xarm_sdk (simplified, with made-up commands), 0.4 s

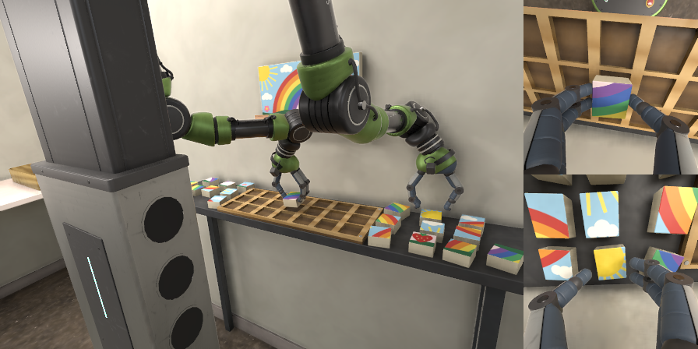R 514 -386 59, -5 0 -100, -5 100 0, 53, tips 0 -36 145, 12 35 146, -12 35 146. L 428 -6 58, 11 -11 -99, 2 99 -11, 45, tips 0 31 145, 12 -31 146, -12 -31 147. Base. Camera -329 -454 408, 77 57 -29, 57 -82 -10
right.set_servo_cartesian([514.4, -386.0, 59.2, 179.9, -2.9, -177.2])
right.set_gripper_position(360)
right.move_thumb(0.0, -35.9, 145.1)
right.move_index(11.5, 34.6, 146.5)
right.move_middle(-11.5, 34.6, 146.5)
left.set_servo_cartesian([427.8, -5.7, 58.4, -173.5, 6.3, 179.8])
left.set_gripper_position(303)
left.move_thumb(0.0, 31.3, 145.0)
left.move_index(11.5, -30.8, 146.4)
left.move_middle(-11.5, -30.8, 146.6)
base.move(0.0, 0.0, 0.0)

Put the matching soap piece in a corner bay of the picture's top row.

right.set_servo_cartesian([517.3, -384.7, 33.0, 179.8, -2.9, -176.7])
right.set_gripper_position(387)
right.move_thumb(0.0, -37.9, 145.1)
right.move_index(11.5, 36.6, 146.5)
right.move_middle(-11.5, 36.6, 146.5)
left.set_servo_cartesian([425.2, -1.4, 43.4, -173.6, 6.2, 180.3])
left.set_gripper_position(203)
left.move_thumb(0.0, 18.4, 142.0)
left.move_index(11.5, -20.0, 144.4)
left.move_middle(-11.5, -20.1, 144.6)
base.move(0.1, 0.0, 0.0)
